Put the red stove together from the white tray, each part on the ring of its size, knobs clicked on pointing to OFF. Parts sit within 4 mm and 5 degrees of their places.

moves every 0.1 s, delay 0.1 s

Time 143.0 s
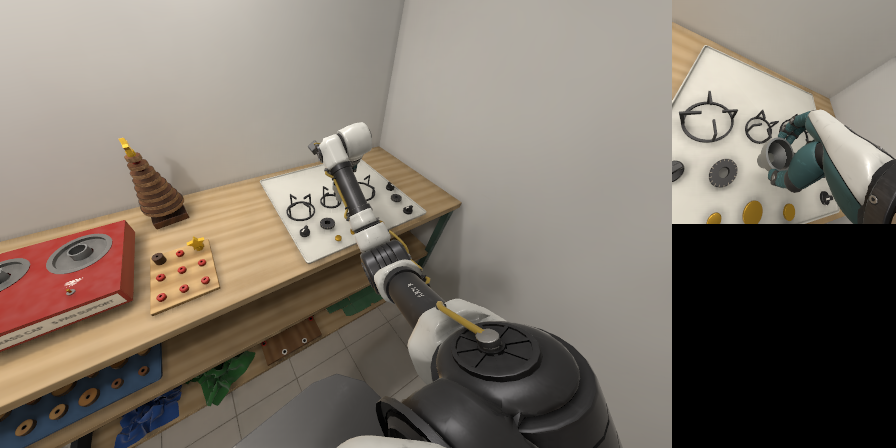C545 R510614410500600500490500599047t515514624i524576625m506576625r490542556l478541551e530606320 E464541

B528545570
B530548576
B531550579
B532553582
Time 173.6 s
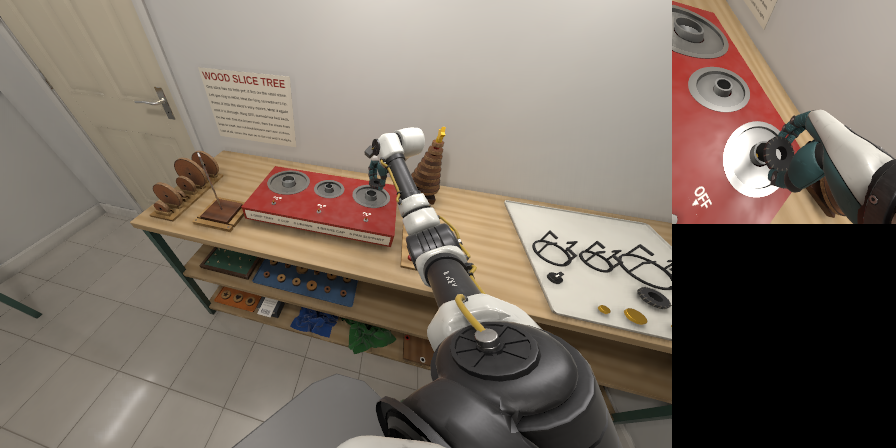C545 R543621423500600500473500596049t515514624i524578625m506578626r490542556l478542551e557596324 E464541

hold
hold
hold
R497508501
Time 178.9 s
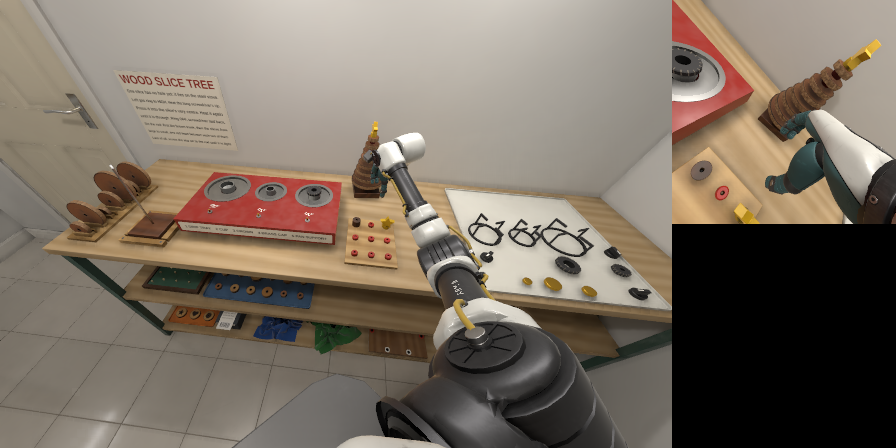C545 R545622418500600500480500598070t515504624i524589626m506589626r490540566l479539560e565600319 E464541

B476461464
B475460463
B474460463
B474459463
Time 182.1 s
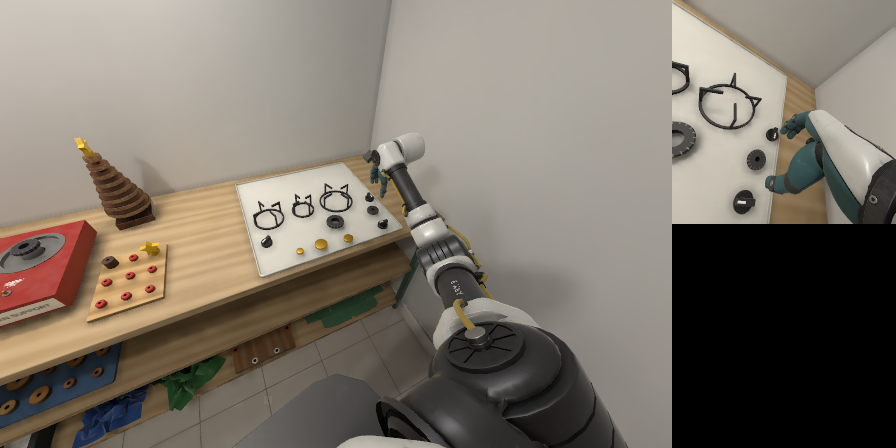C545 R544622418500600500480500598070t515504624i524589626m506589626r490540566l479539560e564600319 E464541

R499515500t500505500i500497500m500495500
R500532501
R500547502t500504500i500496500
R499550503t500501500i500501500
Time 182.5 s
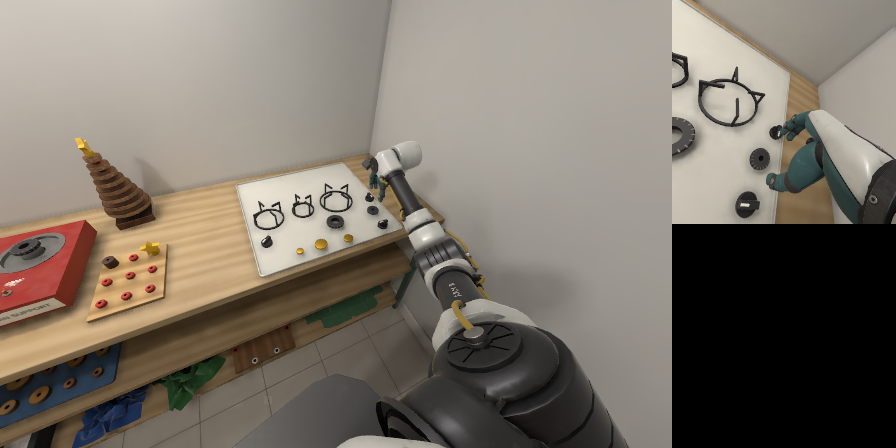C545 R544630418500600500480500598062t515508624i524586626m506585626r490540566l479539560e563602319 E464541

R499546501t500506500i500498500m500496499r500500499l500500499
R499536500t500502500i500499500m500498500r500499500l501500500
R500524499t500507500i500496500m500497500r500500499l500500499
R500516498t500498500i500499500m500502500r500500501l500500501
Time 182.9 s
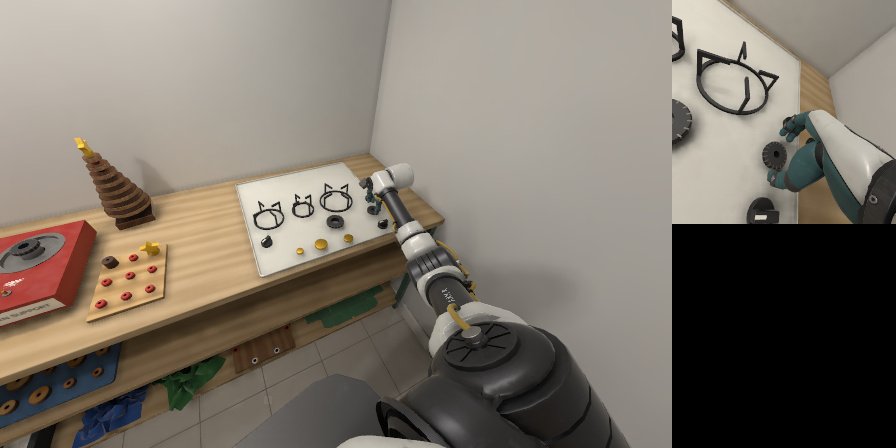C545 R544647419500600500480500598056t515512624i524585626m506582625r490540566l479539559e559607316 E464541

R500507498t500497500
hold
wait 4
R499497499
hold
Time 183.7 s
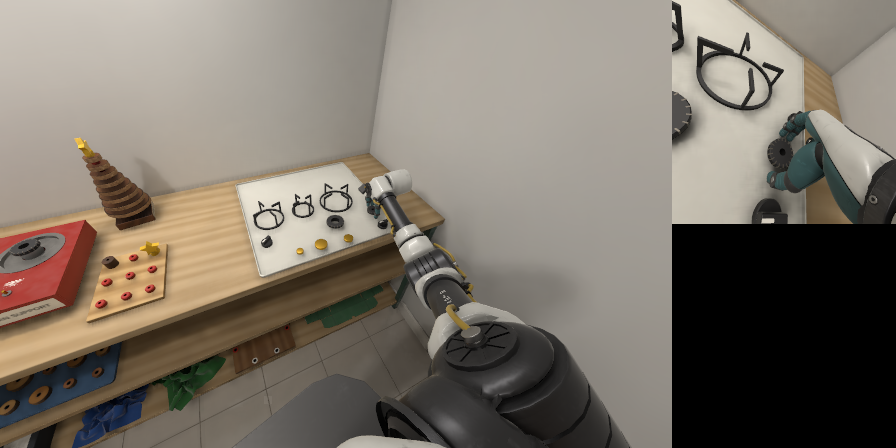C545 R544651419500600500480500598059t515510624i524584626m506584625r490540566l478539560e558608316 E464541

hold
hold
Rt500505500i500496500m500495500
hold
Rt500505500i500496500m500495500
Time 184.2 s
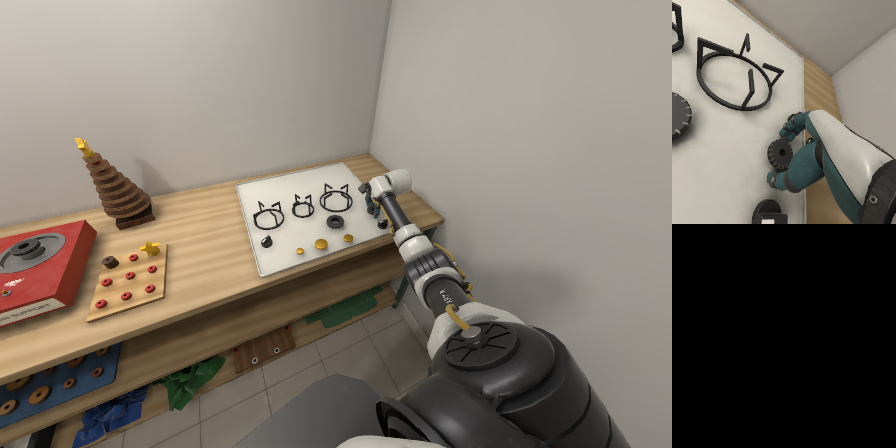C545 R544650420500600500480500598057t515511625i524583626m506583625r490540566l478539560e558608316 E464541

Rt500504500i500495500m500495500
Rt500504500i500495500m500495500
Rt500504500i500494500m500495500
Rt500504500i500494500m500495500
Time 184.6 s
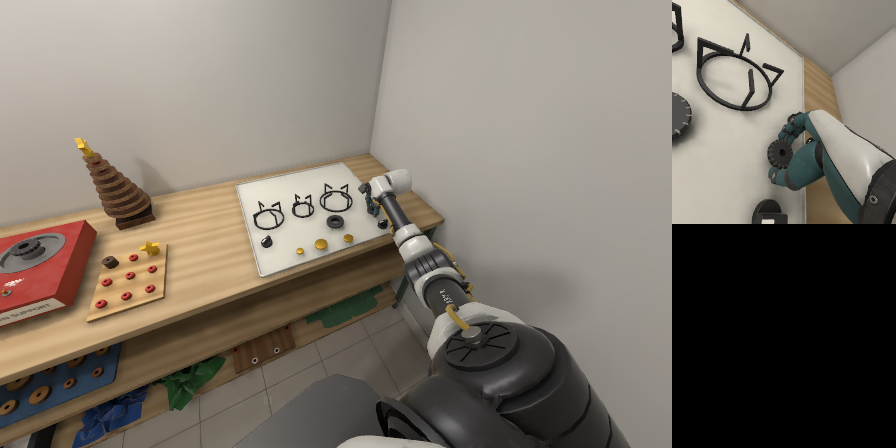C545 R544650420500600500480500598044t515517625i524577626m506576625r490540566l478539560e558608316 E464541

Rt500499500i500494500m500501500
Rt500503499i500498499m500498499r500500499l500500499
Rt500510499i500497499m500496499r500500498l501500498
Rt501515497i499495498m500494498r500500497l501500497
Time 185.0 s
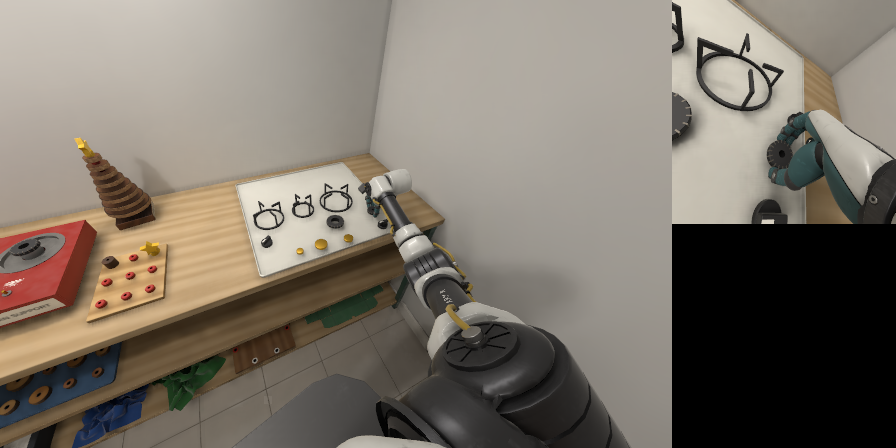C545 R544650420500600500480500598041t515517624i524573626m506574625r490540566l478539560e558608316 E464541

Rt501515498i499494499m500494499r500500497
Ri499493499r500500497l501500497
Rm500493498r500500497
R500496498r500500497l500500498
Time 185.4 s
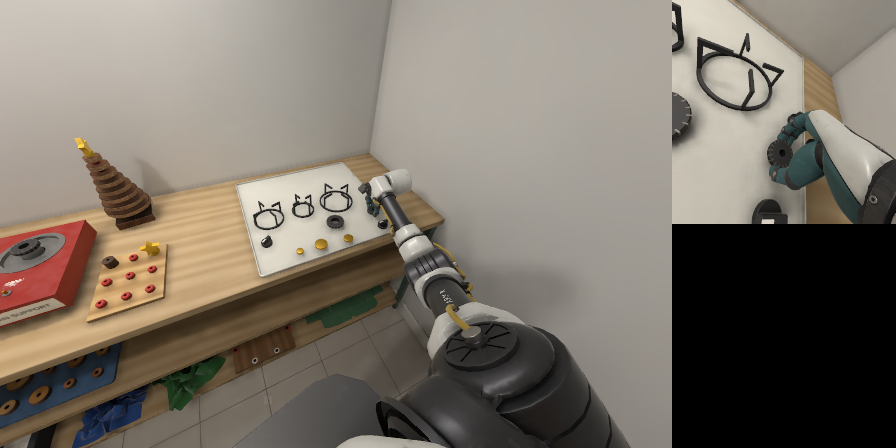C545 R544650420500600500480500598039t515519624i524573625m506574625r490540562l479539556e558608316 E464541

R500486498r500500497l500500498
R500474498
R500455499t501514497r500501497l500501498
R498443498
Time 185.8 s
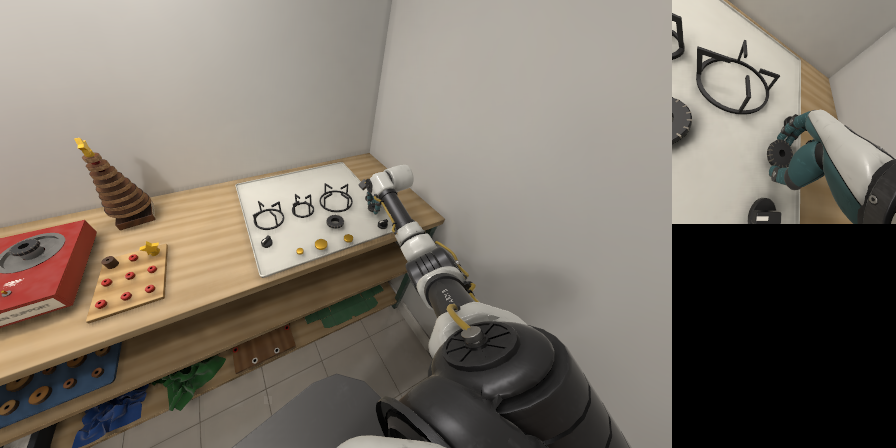C545 R544645419500600500481500598039t515519625i524573625m506573625r490540559l479539554e559607316 E464541

R489439493
R476446487r500501499l500501499
R462461479
R451475474500501500500
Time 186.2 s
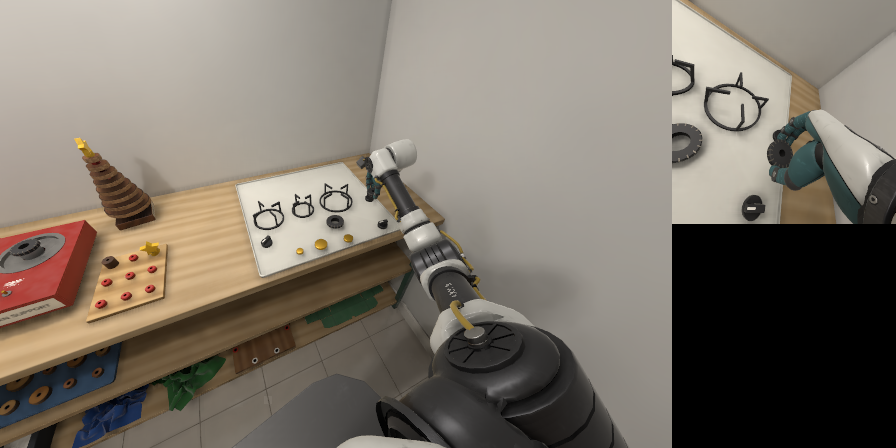C545 R539625417500600500481500598039t515519624i524573626m506573625r490541557l478541552e561603319 E464541

R449489472r499501499l500501499
R454495475
R471497484
hold
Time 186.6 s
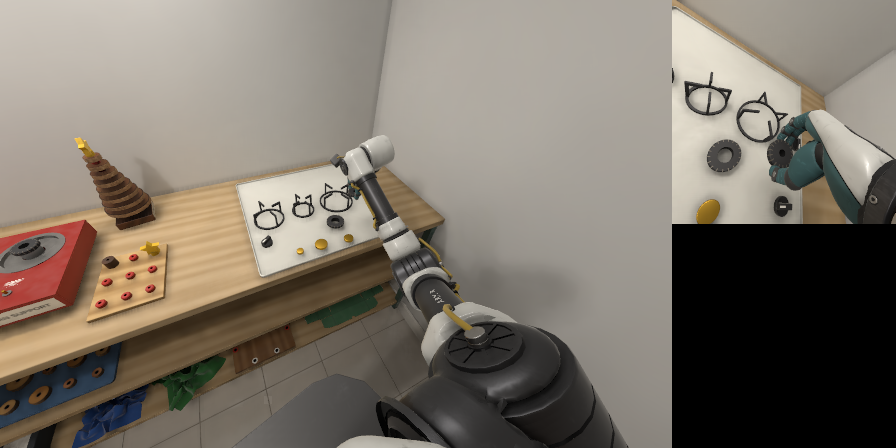C545 R521621407500600500482500598039t515519624i524573626m507573625r490542556l478542551e552609317 E464541

hold
R501498499
hold
hold
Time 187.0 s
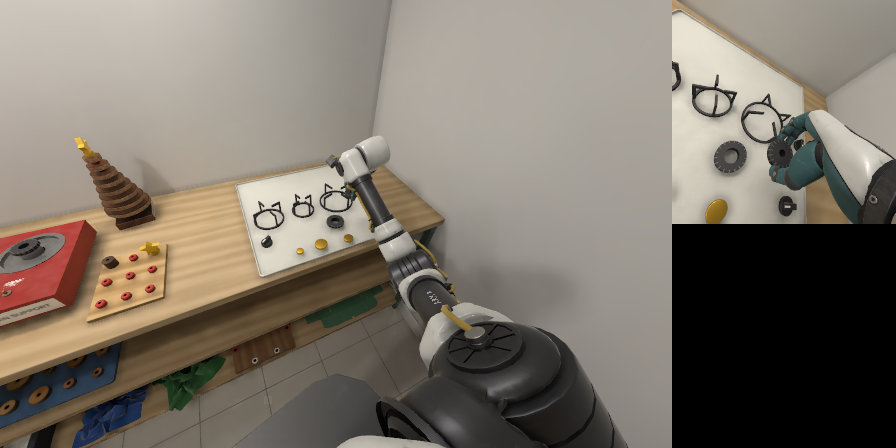C545 R520621407500600500482500598039t515519624i524573626m507573625r490542556l478542551e549610316 E464541

hold
R499498498
hold
R499498498
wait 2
B501501502
B504503508
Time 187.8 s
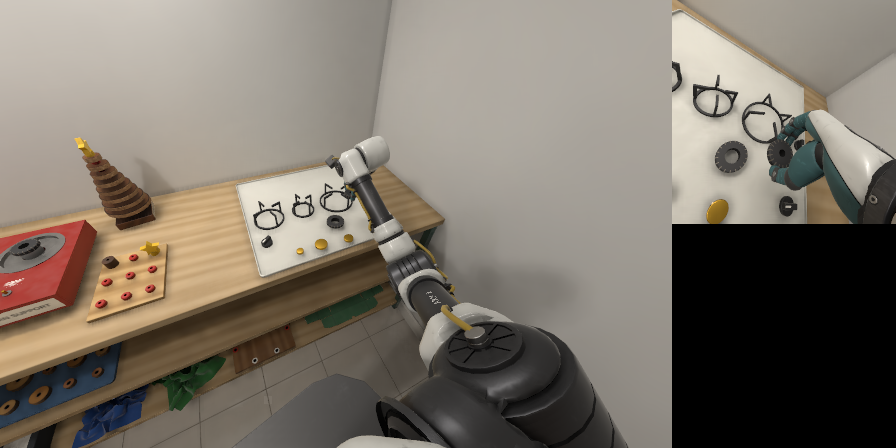C545 R519621407500600500482500598039t515519624i524573626m507573625r490542556l478542551e549610316 E464541

B509506518
B514510528
B519515538
B523518546
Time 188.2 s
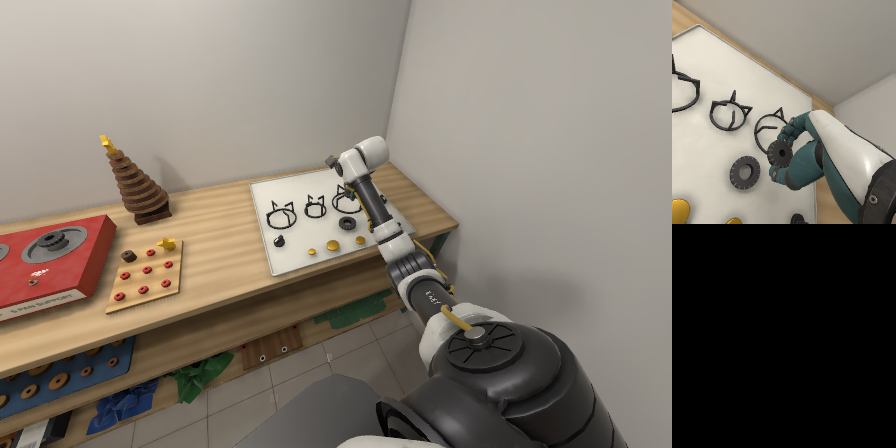C545 R519621407500600500481500598039t515519624i524573626m507573625r490542556l478542551e550610316 E464541

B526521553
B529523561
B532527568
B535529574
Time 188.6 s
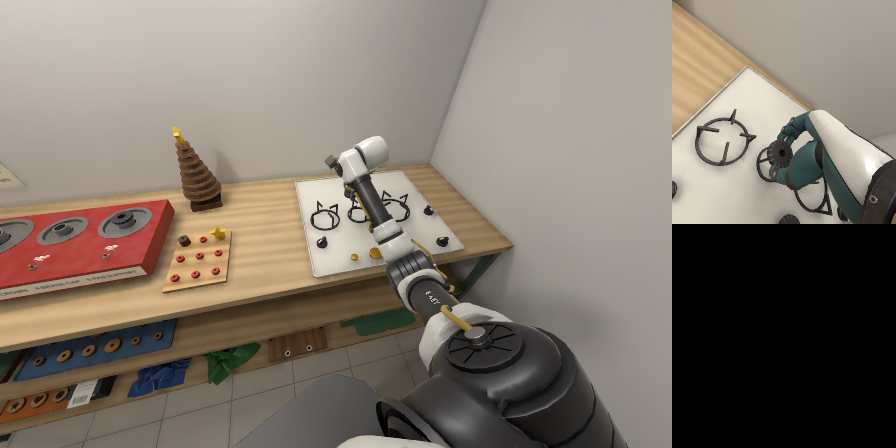C545 R519621407500600500481500598039t515519624i524573626m507573625r490542556l478542551e552610314 E464541

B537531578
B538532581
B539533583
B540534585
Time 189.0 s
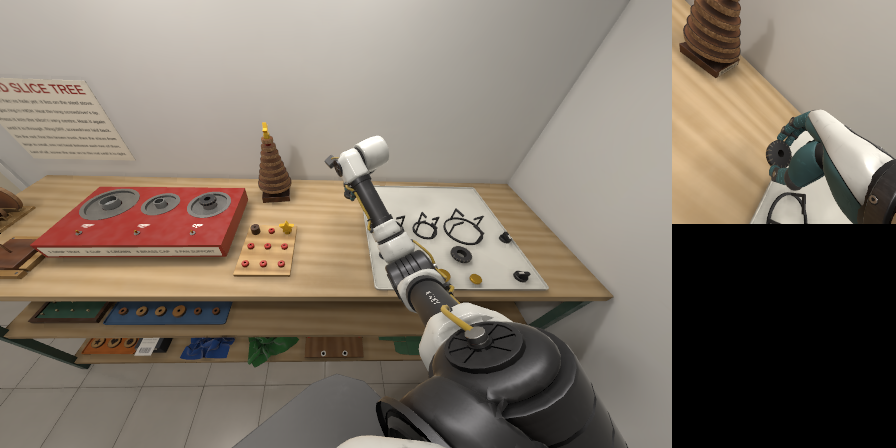C545 R519621406500600500481500598039t515519624i524573626m506573625r490542556l478542551e554610313 E464541

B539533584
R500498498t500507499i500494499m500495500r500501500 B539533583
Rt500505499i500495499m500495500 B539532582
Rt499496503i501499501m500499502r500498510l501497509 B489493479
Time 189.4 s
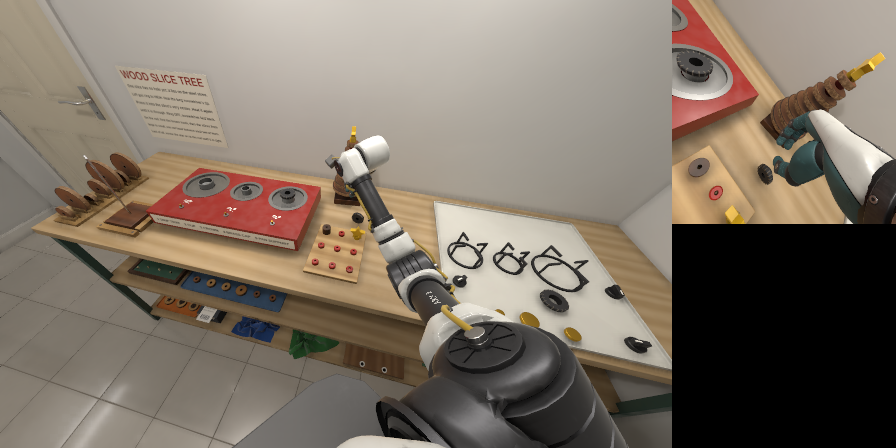C545 R519621406500600500482500598016t516534622i523564624m506565624r490542556l478542551e554610314 E464541

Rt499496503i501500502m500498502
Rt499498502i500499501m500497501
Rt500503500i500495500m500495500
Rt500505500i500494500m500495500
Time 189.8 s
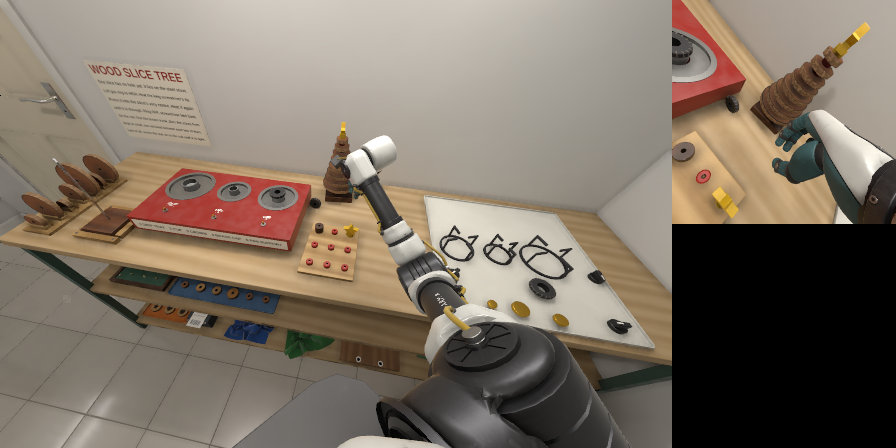C545 R523620403500600500482500598016t515531624i524562625m506562625r490540566l479539560e553610313 E464541

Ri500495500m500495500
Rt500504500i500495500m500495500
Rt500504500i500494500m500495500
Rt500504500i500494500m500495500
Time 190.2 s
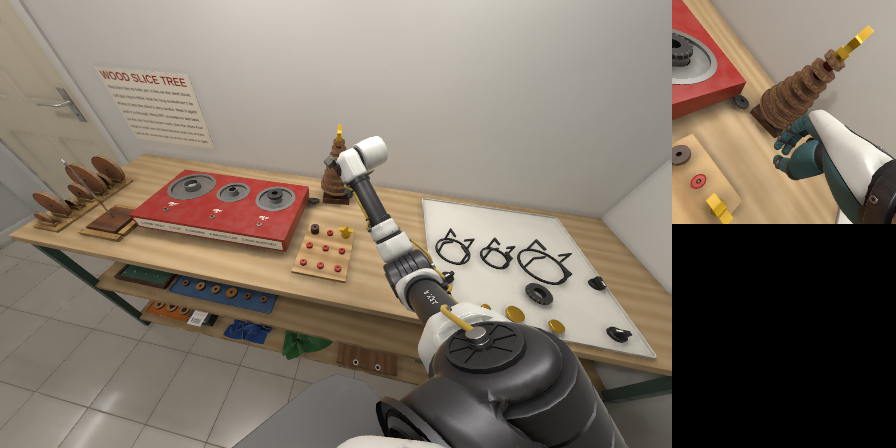C545 R519622406500600499481501598004t515536624i524556626m506555625r490540566l479539560e548610314 E464541

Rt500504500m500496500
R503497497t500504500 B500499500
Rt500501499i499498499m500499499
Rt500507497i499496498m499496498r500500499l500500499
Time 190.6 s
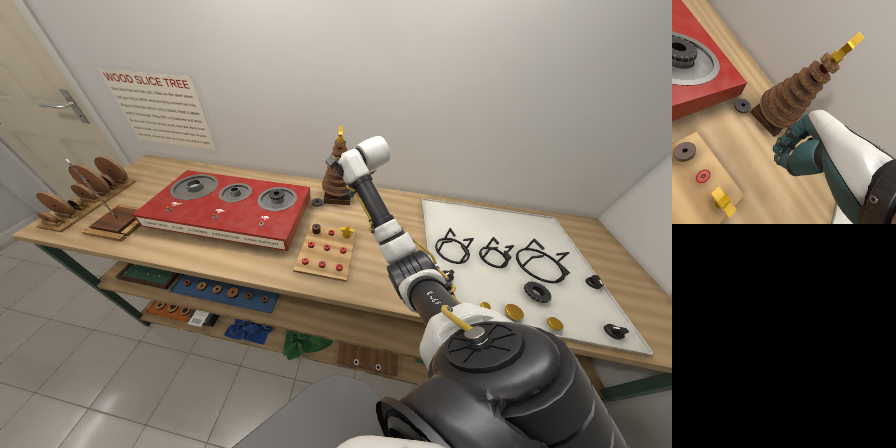C544 R520620407500600501481499598000t515540625i524551626m507551626r490540566l479539560e549610318 E464541

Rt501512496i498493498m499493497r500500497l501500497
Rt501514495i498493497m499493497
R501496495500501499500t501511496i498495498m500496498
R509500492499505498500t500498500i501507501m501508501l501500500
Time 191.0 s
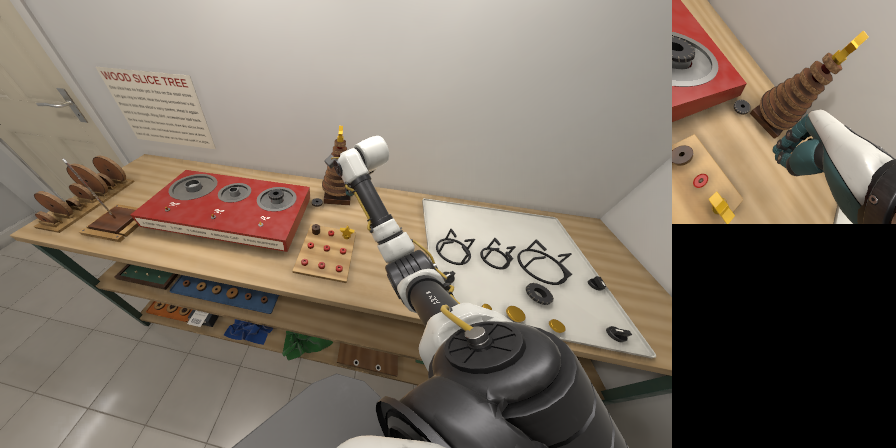C545 R519621406500600500482500598000t515542624i523548625m506549625r490540563l479539557e549610316 E464541

R516502488498509495500t501479501i503526503m501521501r500500502l500500502
R520503485498513493500t500469501i503533501m501532501
R520502484498515492500t500473500i500525499m500526500r500500502
R518502484497516491500i498514497l500500501
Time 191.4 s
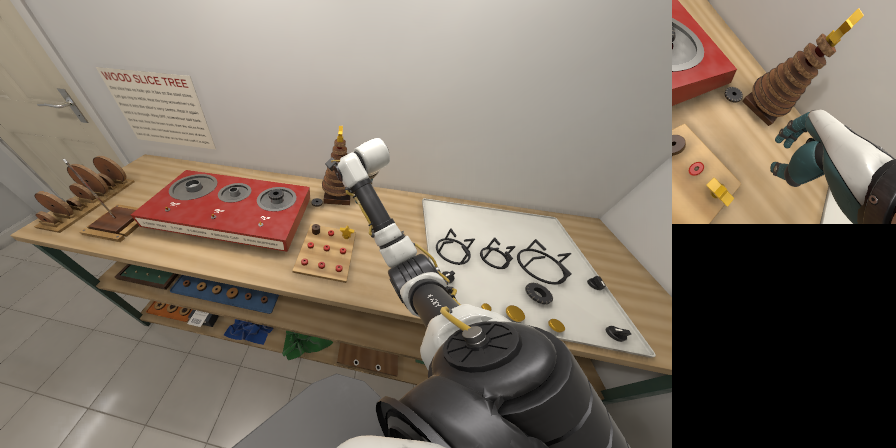C545 R525622403506600498494503600041t515519625i526575627m507575626r490540565l479539559e550612315 E464541

R518502484497516491500r500500501
R518503485497516491500
R520503485497516491500
R522503483497515491500
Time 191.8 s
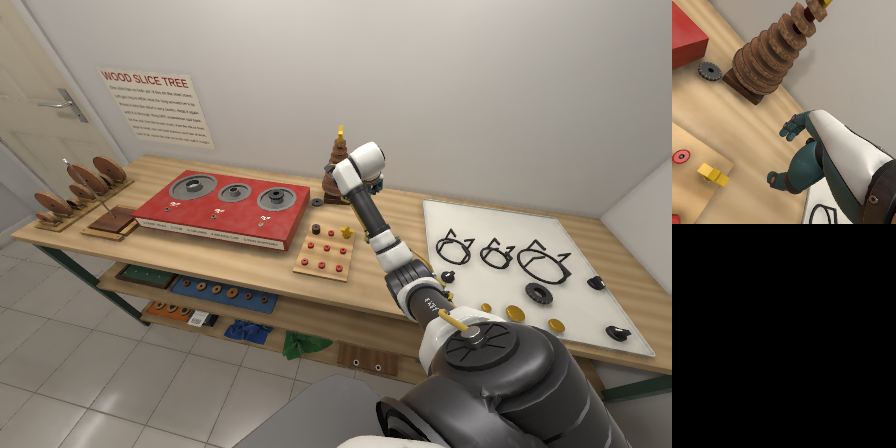C545 R533624397516598492516506599058t515510624i523583625m507583625r490540566l479539560e549614313 E464541

R521503483498513492500
R514501488499508495500
hold
hold
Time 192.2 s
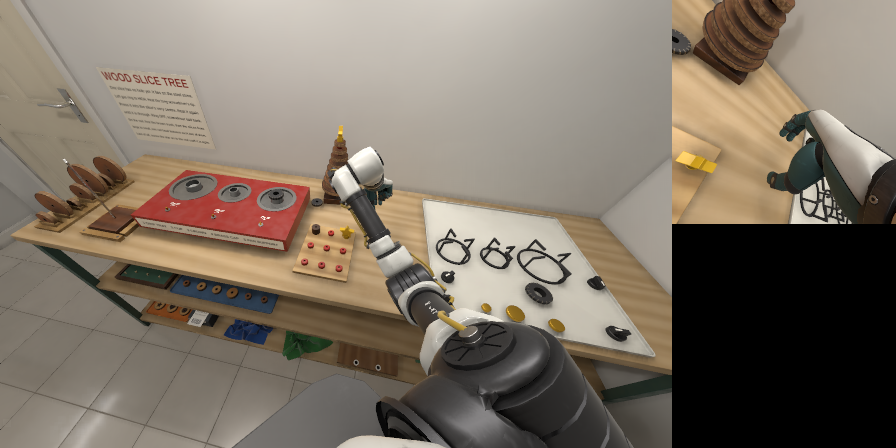C545 R540625392523596487531506595059t515510624i523583625m507583625r490540566l479539560e549616311 E464541

hold
hold
hold
B503503501
B512509503
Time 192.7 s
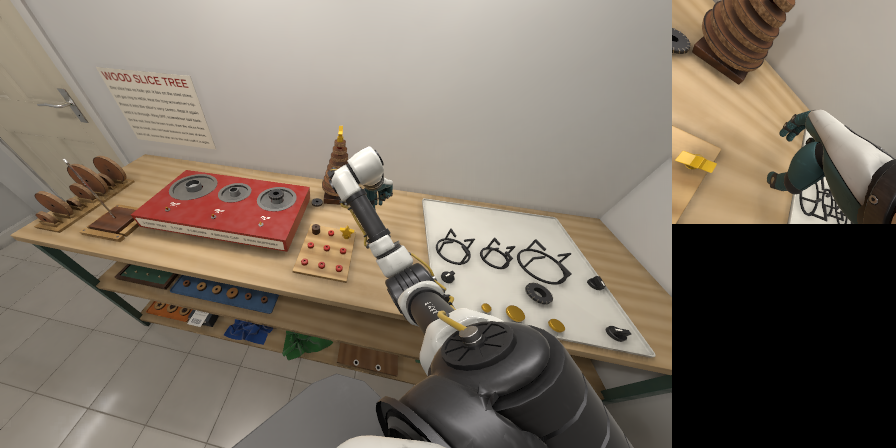C545 R540625392523596486531506595059t515510624i523583625m507583625r490540566l479539560e549616311 E464541

B523516506
B533523508
B539529510
B543532511
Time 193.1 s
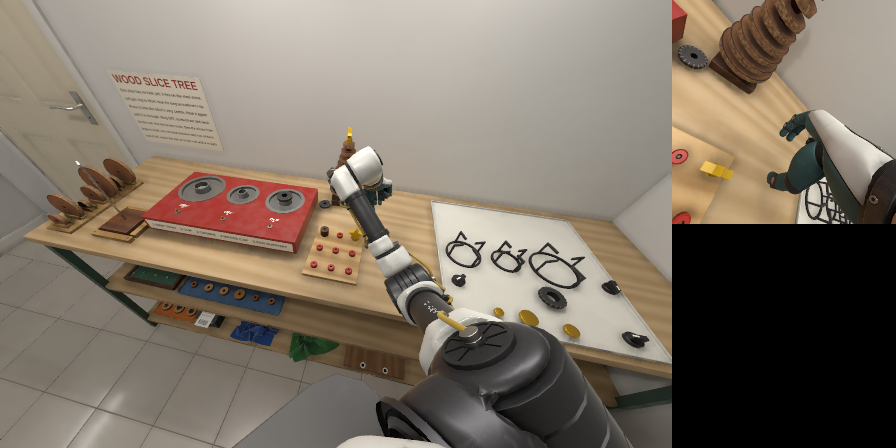C545 R538625392523596487530506595059t515510624i523583625m507583625r490540566l479539560e546616312 E464541

B544533511
B541530510
B535526508
B527519507
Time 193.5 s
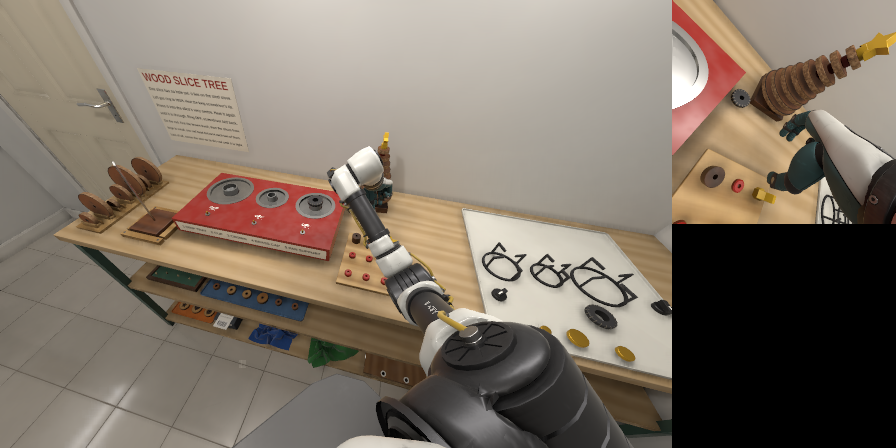C545 R540625392523596486531506595059t515510624i523583625m507583625r490540566l479539560e550616311 E464541

B516512504
hold
hold
hold
